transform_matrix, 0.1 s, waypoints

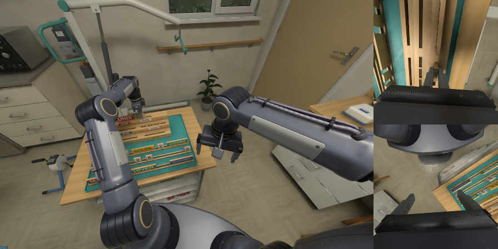R 308 -10 1025, 0 0 -100, 0 100 0, 110. L 568 477 872, 0 0 -100, 86 51 0, 11. Base. Camera 50 23 1432, 66 19 -72, 27 -96 0
right matrix: -1.000 0.000 -0.002 0.308 0.000 1.000 -0.002 -0.010 0.002 -0.002 -1.000 1.025; gripper: 0.110
left matrix: -0.506 0.862 0.000 0.568 0.862 0.506 0.003 0.477 0.003 0.002 -1.000 0.872; gripper: 0.011
base: 0.000 0.000 0.000

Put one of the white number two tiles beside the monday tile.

right matrix: -1.000 0.000 -0.001 0.309 0.000 1.000 -0.001 -0.010 0.001 -0.001 -1.000 1.025
left matrix: -0.505 0.863 0.000 0.569 0.863 0.505 -0.002 0.477 -0.002 -0.001 -1.000 0.872; gripper: 0.024
base: 0.000 0.000 -0.001
